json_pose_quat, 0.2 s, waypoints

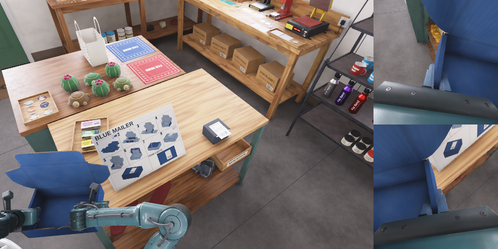R 407 -123 154, 60 0 -80, 1 -100 0, 9. L 400 117 157, 61 1 -79, 0 -100 0, 9. Base. Camera -35 -393 1054, 69 -10 -72, -10 -99 4
{"right": {"position": [0.407, -0.123, 0.154], "rotation": [0.001, -0.950, -0.003, -0.313], "gripper": 0.009}, "left": {"position": [0.400, 0.117, 0.157], "rotation": [0.002, -0.947, -0.002, -0.320], "gripper": 0.009}, "base": [0.000, 0.000, 0.000]}

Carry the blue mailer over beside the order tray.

{"right": {"position": [0.406, -0.123, 0.155], "rotation": [-0.001, -0.949, -0.003, -0.314], "gripper": 0.000}, "left": {"rotation": [0.002, -0.947, -0.001, -0.321], "gripper": 0.000}, "base": [0.011, 0.035, -0.073]}
